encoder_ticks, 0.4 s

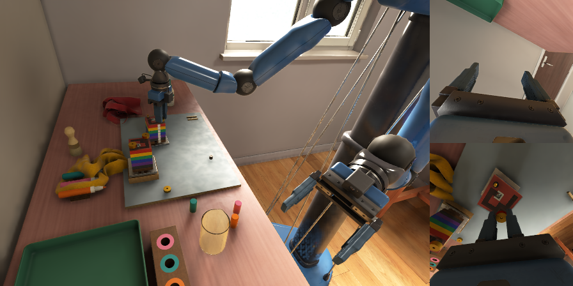R joints 12 37 71 0 -108 -153, 627 -335 138, 1 0 -100, -64 -77 0, 24. L joints 17 -14 144 0 -57 8, 486 344 308, 91 28 -30, -33 93 -13, 94. Torso joints 843. Base. Camera 741 496 626, -32 -74 -59, -94 33 9
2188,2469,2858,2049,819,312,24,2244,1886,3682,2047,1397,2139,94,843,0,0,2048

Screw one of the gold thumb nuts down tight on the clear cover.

2188,2466,2840,2048,840,673,0,2239,1891,3679,2041,1393,2142,94,843,0,0,2048
